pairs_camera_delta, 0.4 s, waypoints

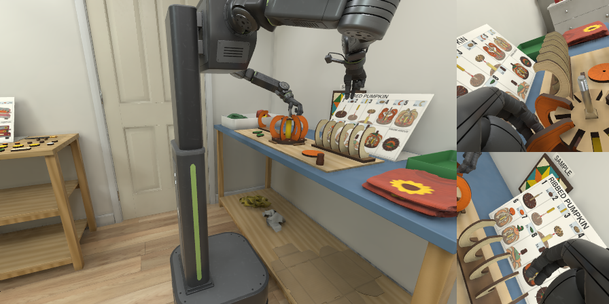R 462 -215 816, 1 96 28, 62 -22 75, 44, tips 13 11 104, 20 68 105, 5 68 106, -9 34 55, -18 33 50. L 377 -203 1212, -10 99 -5, -77 -5 64, 19, tips 12 -23 104, 19 -55 106, 5 -55 105, -8 -35 51, -18 -34 47. Base. Camera 1088, -1 -96 -28

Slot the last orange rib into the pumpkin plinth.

R: position x=+0 y=+0 z=+0 grip=+1 thumb thumb_x=+0 thumb_y=+0 thumb_z=+0 index index_x=+0 index_y=+0 index_z=+0 middle middle_x=+0 middle_y=+0 middle_z=+0 ring ring_x=+0 ring_y=+1 ring_z=-1 little little_x=+0 little_y=+0 little_z=+0 | L: position x=-5 y=-57 z=+15 rotation rx=+0.3 ry=-8.9 rz=-2.4 grip=+2 thumb thumb_x=+0 thumb_y=+0 thumb_z=+0 index index_x=+1 index_y=-1 index_z=-1 middle middle_x=+0 middle_y=+0 middle_z=+0 ring ring_x=+0 ring_y=+2 ring_z=+3 little little_x=+0 little_y=+0 little_z=+3 | base forward=+0 left=+0 turn_left=+0.0
